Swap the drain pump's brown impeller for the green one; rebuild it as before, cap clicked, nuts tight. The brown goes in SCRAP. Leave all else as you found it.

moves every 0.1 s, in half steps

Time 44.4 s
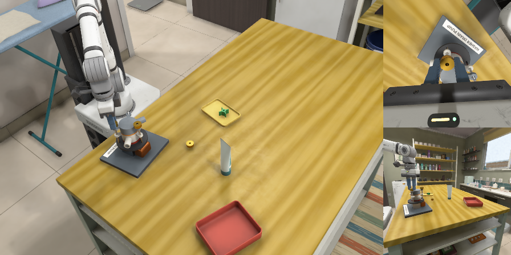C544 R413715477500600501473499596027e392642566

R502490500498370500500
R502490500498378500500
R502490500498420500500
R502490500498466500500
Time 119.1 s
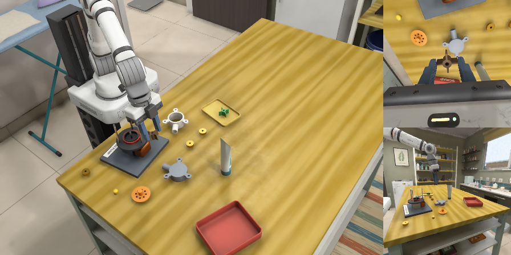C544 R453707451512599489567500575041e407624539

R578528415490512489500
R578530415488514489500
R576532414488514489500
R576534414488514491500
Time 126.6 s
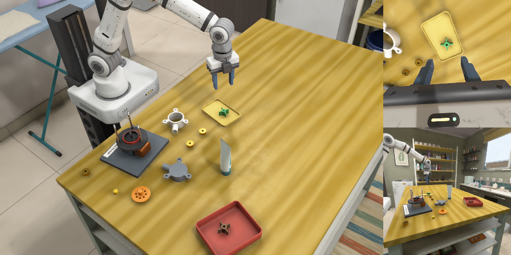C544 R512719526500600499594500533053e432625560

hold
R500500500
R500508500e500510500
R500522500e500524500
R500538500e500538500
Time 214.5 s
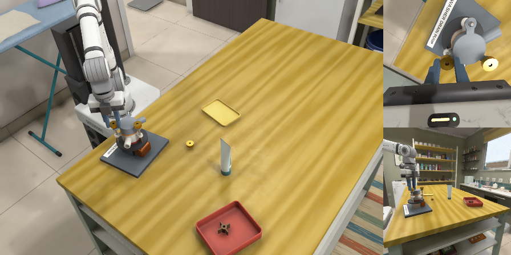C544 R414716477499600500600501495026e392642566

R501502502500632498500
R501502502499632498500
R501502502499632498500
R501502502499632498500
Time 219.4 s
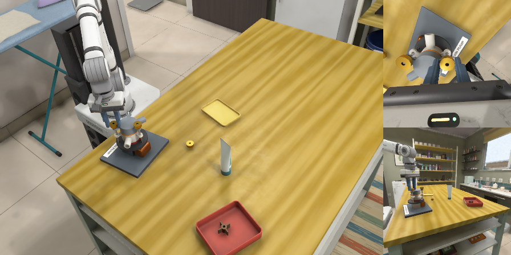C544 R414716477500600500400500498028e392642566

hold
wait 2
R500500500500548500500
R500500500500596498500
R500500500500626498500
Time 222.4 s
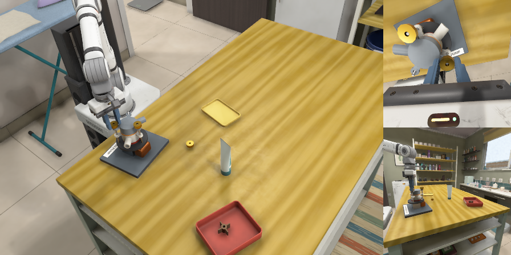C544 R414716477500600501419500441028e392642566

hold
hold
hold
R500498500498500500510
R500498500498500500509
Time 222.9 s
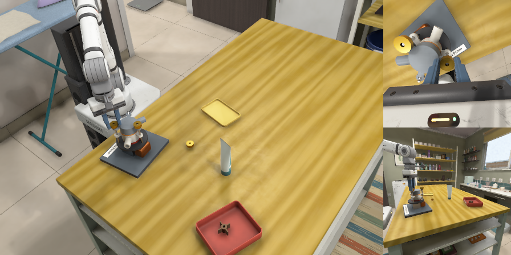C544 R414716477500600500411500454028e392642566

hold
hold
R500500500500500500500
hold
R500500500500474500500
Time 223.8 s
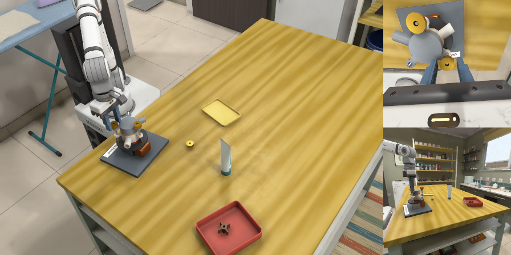C544 R414716477500600500456500410037e392642567

R500500500500370500500
R500500500500370500500
R500500500500370500500
R500500500500370502500
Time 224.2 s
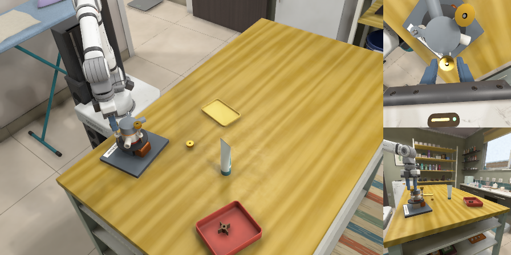C544 R414716477500600500542500409037e392642567

R500500500500370502500
R500500500500368502500
R500500500500368502500
R500500500500370502500
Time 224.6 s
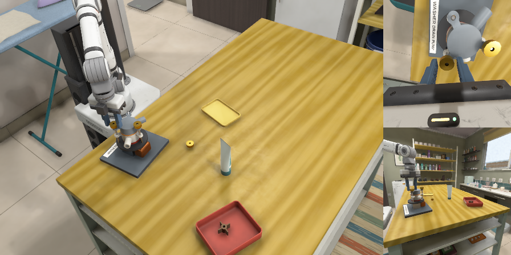C544 R414716477500600500597500477037e392642567

R500500500500370500500
R500500500500370500500
R500498500500370502500
R500498500500370502500
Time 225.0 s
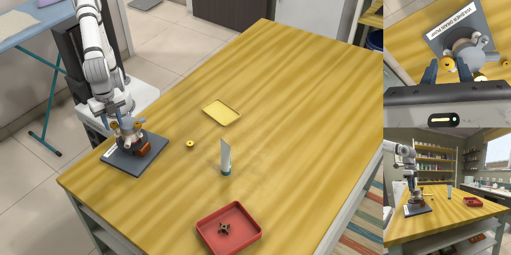C544 R414716477500600500579500562037e392642567

R500500500500370502500
R498500500500370502500
R500500502500368502500
R500498502500368502500
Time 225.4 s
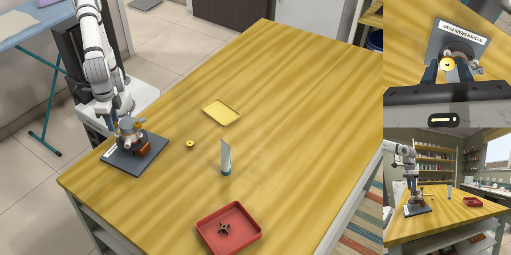C544 R414716477500600500500500600037e392642567

R500500500500370500500
R500500498500370500500
R500500500500370502500
R500500500500370502500
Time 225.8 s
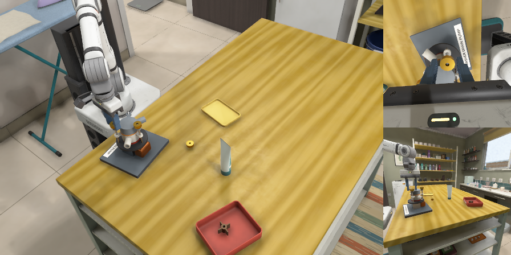C544 R414716477500600500422500562037e392642566

R500500500500370502500
R500500500500396500463
R500500500500444500500
hold
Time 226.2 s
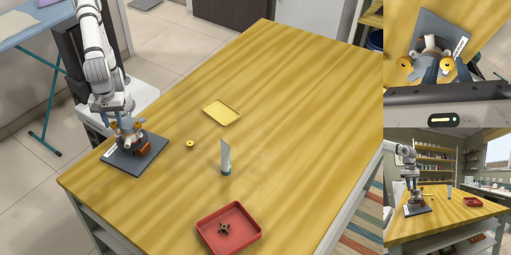C544 R414716477500600500400500499030e392642566

R500500500500498500500
hold
hold
hold
hold
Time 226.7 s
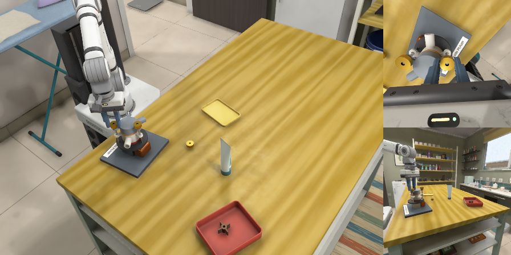C544 R414716477500600500400500498027e392642566

R500500500500548500500
R500500500500596498500
R500500500500626498500
R500500500500628498500
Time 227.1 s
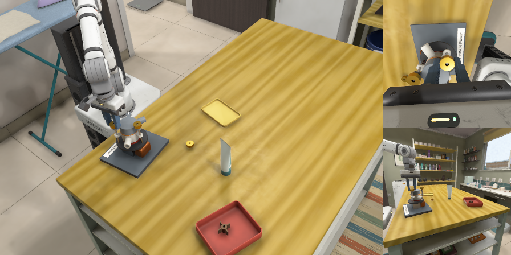C544 R414716477500600500418500558027e392642566

R500500500500630498500
R500500500498630500500
R500498500500632500500
R500498500500632500500
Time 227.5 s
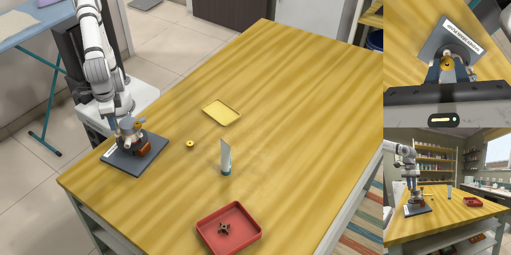C544 R414716477500600500494500600027e392642566

R500498500499630498500
R500498500499630498500
R500498500500630498500
R500498500500632500500
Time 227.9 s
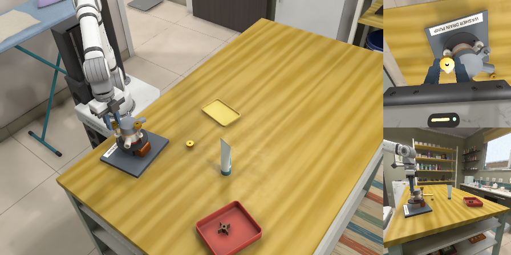C544 R414716477500600500574500567027e392642567

R500498500500630498500
R500498500500630498500
R500498500500630498500
R500498500500632498500
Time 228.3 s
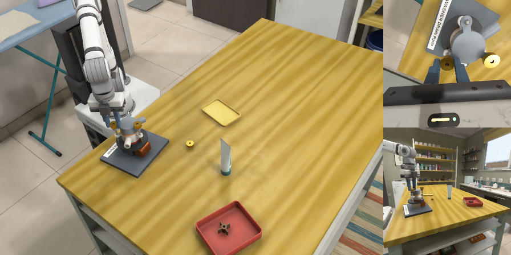C544 R414716477499600500599501483027e392642566

R500498500500632498500
R500498500500630498500
R500498500499630498500
R500498500498630500500
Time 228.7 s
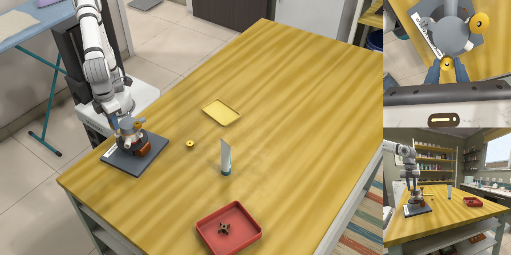C544 R414717477500600500548501412027e392642566

R500498500498632500500
R500498500499632498500
R500498500499630498500
R500498500498630500500
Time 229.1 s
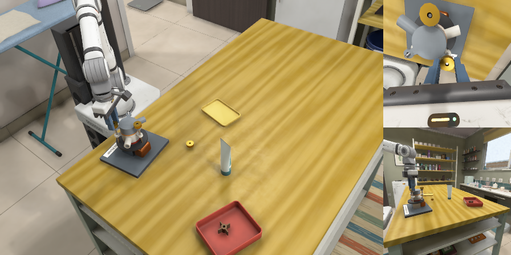C544 R414717477500600500462500408027e392642566

R500498500500630500500
R500498500500624500500
R500498500500582500500
hold
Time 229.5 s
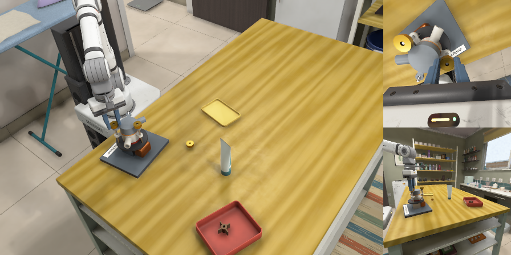C544 R414717477500600500412500453027e392642567

hold
R500498500500502500500
hold
hold
R500498500500500500510
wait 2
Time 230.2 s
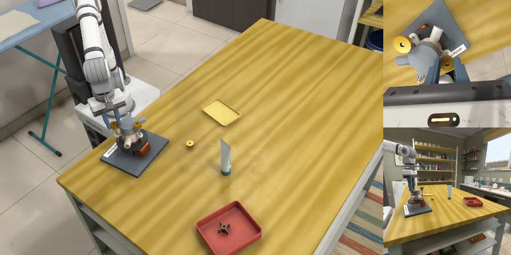C544 R414717477500600500411500454028e392642566

hold
hold
hold
R500500500500476500500
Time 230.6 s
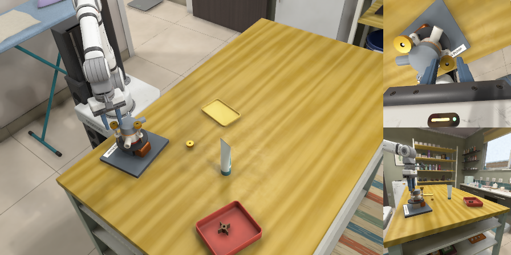C544 R414716477500600500412500453037e392642566

R500500500500430500500
R500500500500392500500
R500500500500374500500
R500500500500370502500
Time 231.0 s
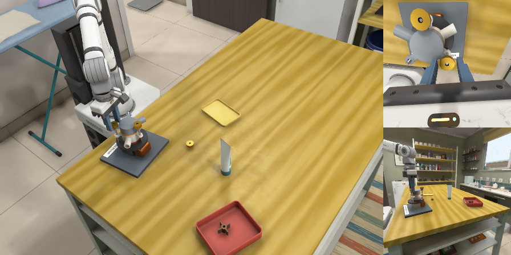C544 R414716477500600500465500406037e392642566

R500500500500370502500
R500500500500370500500
R500500500500370500500
R500500500500396500463
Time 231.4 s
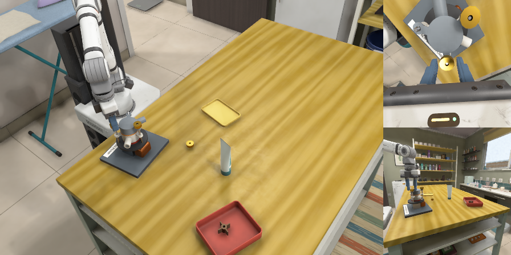C544 R414717477500600500551500414037e392642566

R500500500500444502500
R500500500500482500500
hold
hold
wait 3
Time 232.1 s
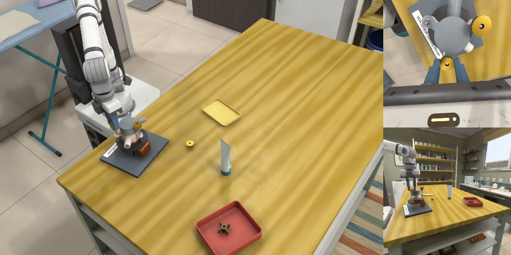C544 R414717477500600500563500422027e392642566

R500500500500520500500
R500500500500544500500
R500500500500572500500
R500500500500592500500
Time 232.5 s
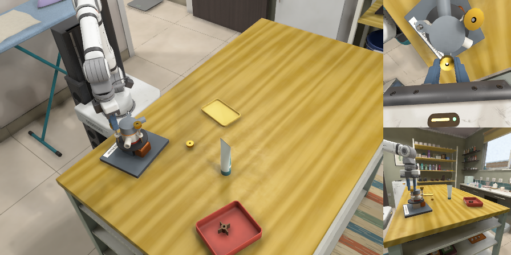C544 R414717477500600500541500409026e392642566

R500500500500602498500
R500500500499600498500
R500500500498568500500
hold
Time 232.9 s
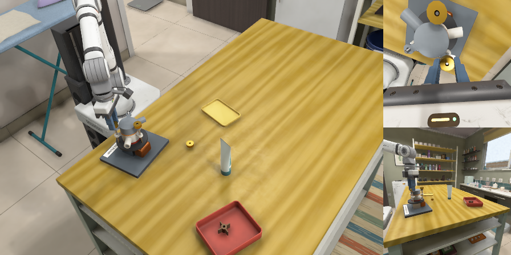C544 R414717477500600500482500402026e392642566

R500500500500508500500
hold
hold
R500500500500504500514
hold
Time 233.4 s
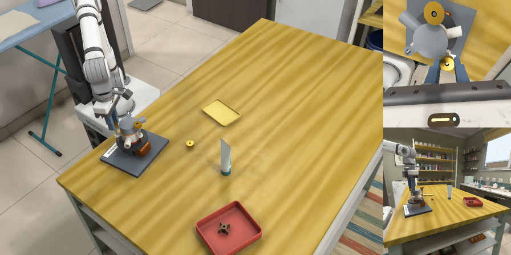C544 R414717477500600500480500402026e392642566

hold
hold
hold
hold
R500488500
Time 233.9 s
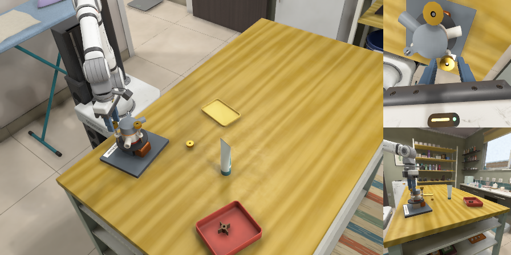C544 R414717477500600500478500402040e392642566

R500470500
R518452503500490500500
R550446507500470500500
R584452509500446500500
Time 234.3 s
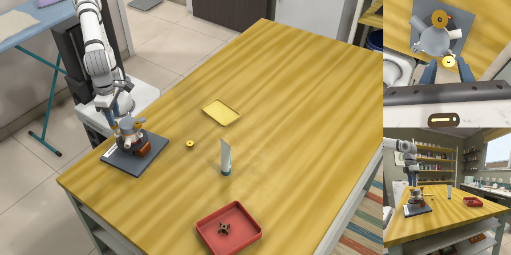C544 R418709478500600500486500401040e392642567

R602466512500426500500
R610484514500414500500
R612498512500410500500
R612512512500410500500
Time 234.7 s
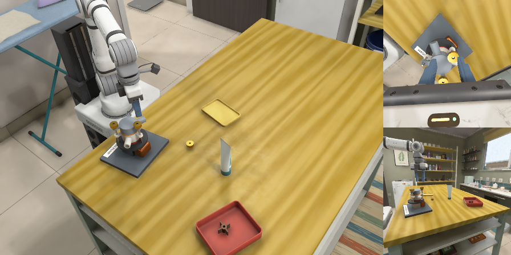C544 R439704480499600500541500409040e396642563

R611524512500410500500
R604538512500410500500
R600552511500410500500
R589568508500412498500
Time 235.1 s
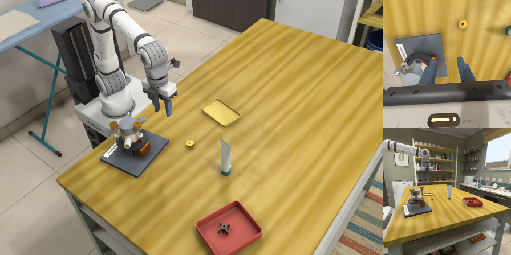C544 R460711483499600499587500450040e404645557

R579582508500412498500
R563592506500412500500
R550600507500410500500
R536606505500410500500
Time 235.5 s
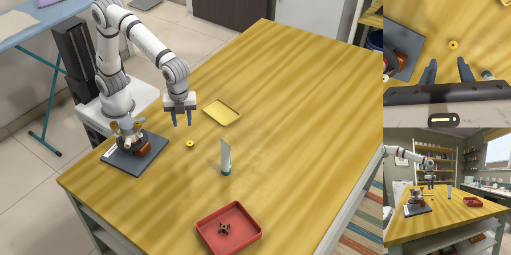C544 R474729485499600500600501509040e413648552

R522604502500410500500
R512590501500418500500
R506568500500430500500
R502540500500452500500
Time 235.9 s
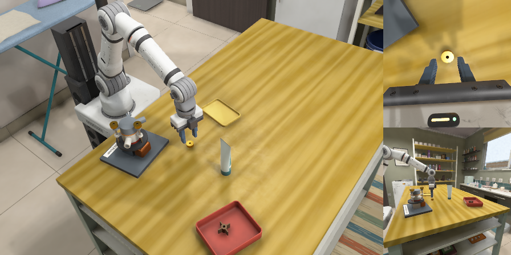C544 R477747485499600500579500561040e419651547

R500516500
hold
hold
hold
hold
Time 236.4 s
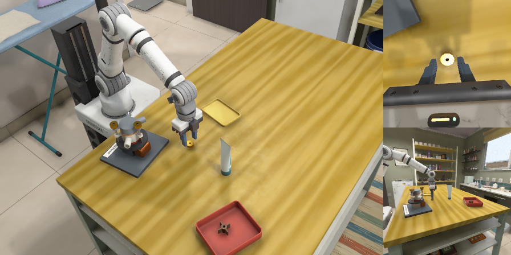C544 R477750485499600500573500569040e419651546

R500510500
R500520500
R500526500
R500522500
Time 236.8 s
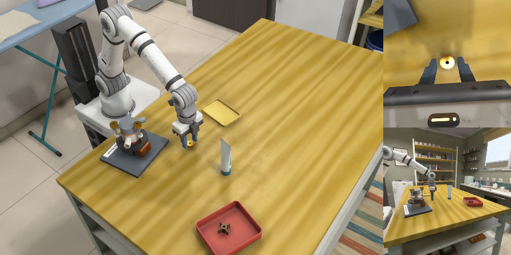C544 R477753485499600500573500569040e420652545

R500514500
hold
hold
R500500500500498498460
hold
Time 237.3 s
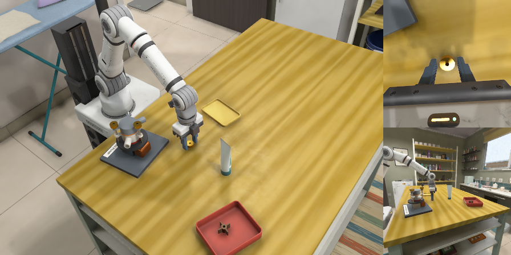C544 R477755485500600500573500569040e420652545

R500500500500500500500
hold
hold
hold
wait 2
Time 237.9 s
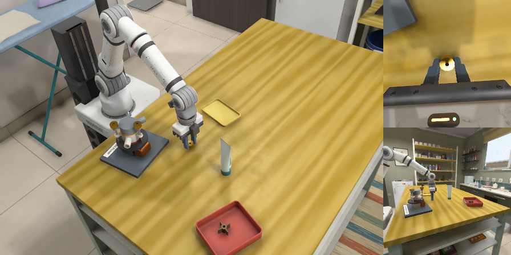C544 R477755485500600500573500569028e421652545

R500490502
R498476501500496500500
R498444501498476500500
R494416500500452500500
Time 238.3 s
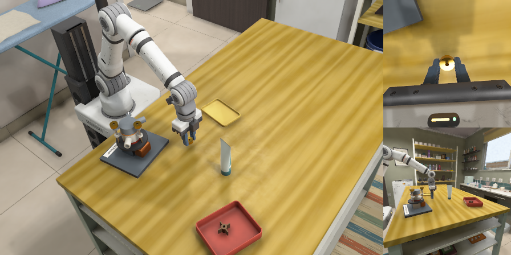C544 R477748485500600500565500576028e419651546

R487392503500426500500
R476386504500408500500
R465386508500400502500
R454390511500398502500
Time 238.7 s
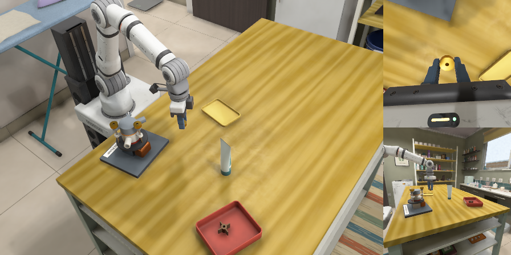C544 R472725486500600500508500600028e412647553

R439400513500398502500
R424410515500398500500
R409426518500398500500
R398442519500396502500
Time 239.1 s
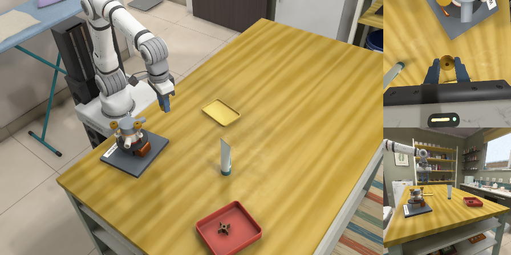C544 R456708489501600500442500581028e401643562

R389460521500396502500
R387474523500396502500
R387494523500398502500
R394508520498400501500
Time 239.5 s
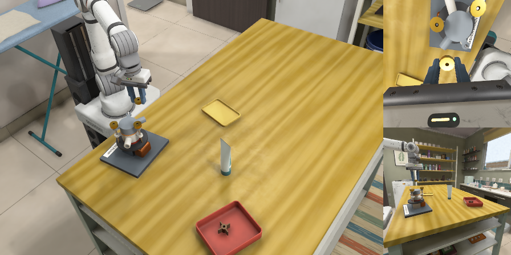C544 R433704493500600500403500524028e391641574

R418518514500412502500
R446522509500430502500
R476516504500460502500
R491508502
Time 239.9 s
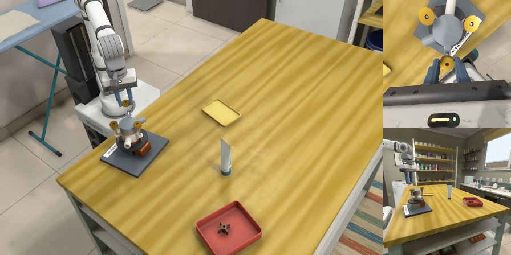C544 R424708495500600500401500483028e388641581

hold
hold
hold
R501510496
R502522492
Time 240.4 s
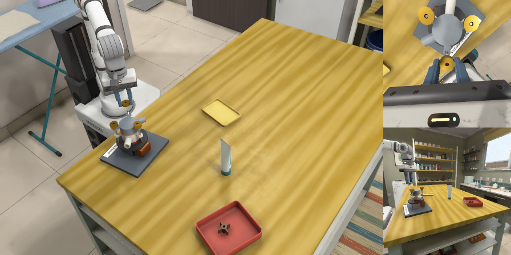C544 R424708495500600500401500483028e388641581

R502532492
R501536496
R500532500
R500524500
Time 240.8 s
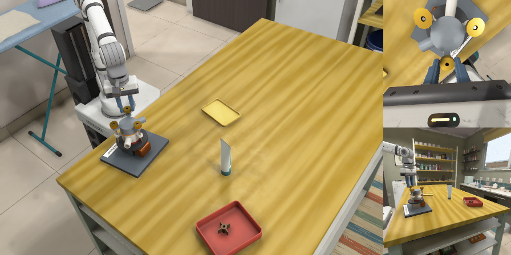C544 R424715494500600500401500483028e388641579

hold
R500504498
hold
hold
R500504498500546500500
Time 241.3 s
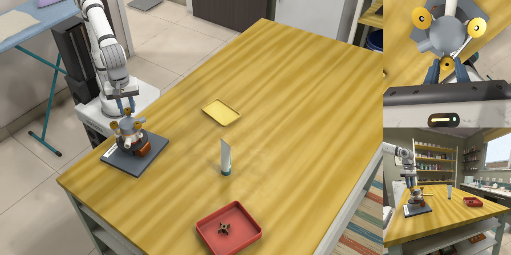C544 R424716494500600500401500485028e389641578

R500504498500594498500
R500504498500626498500
R500504498500630498500
R500504498499632498500
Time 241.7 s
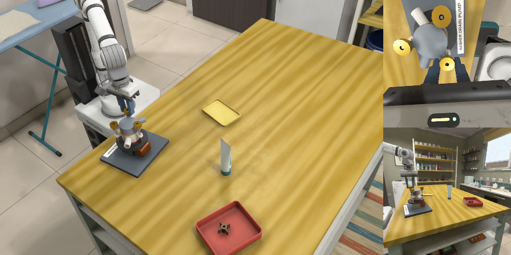C544 R424716494499600500422499563028e389641578

R500504498499632498500
R500504498499632498500
R500504500499632498500
R500504500499632498500
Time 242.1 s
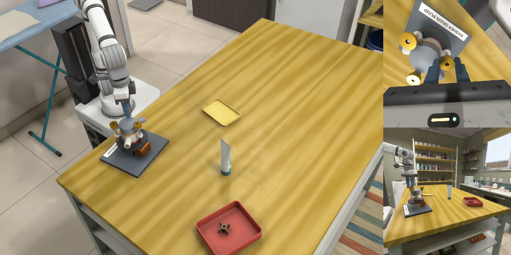C544 R424716494500600500501500600028e389641578

R500504500499632498500
R500504500500632498500
R500504500500632498500
R500504500500632498500
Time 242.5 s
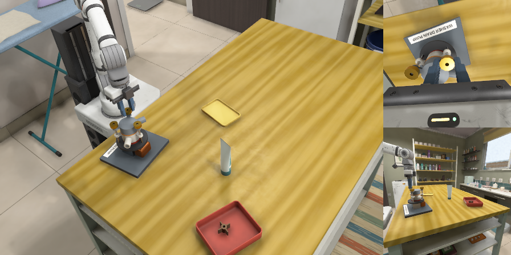C544 R424716494500600500579500562028e389641578

R500504500500632498500
R500504500500632498500
R500502500500632498500
R500502500500632498500
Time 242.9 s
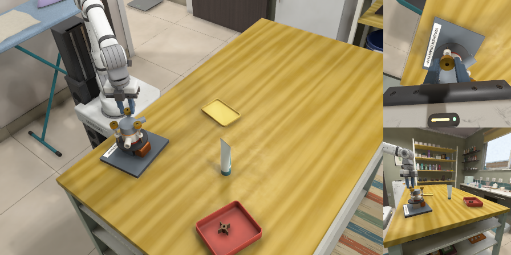C544 R424716494499600500597501477028e389641578

R500502500499632498500
R502502500499632498500
R502502500499632498500
R502502500499632498500
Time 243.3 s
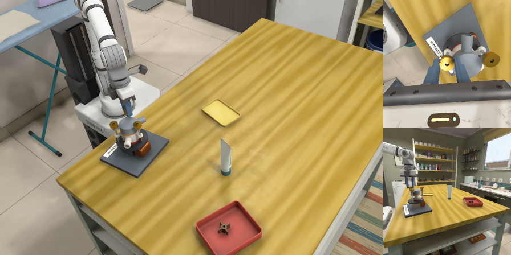C544 R424716494499600501542501409028e389641578

R502502500499632498500
R502502500499632498500
R502502500497632497500
R502502500497634497500
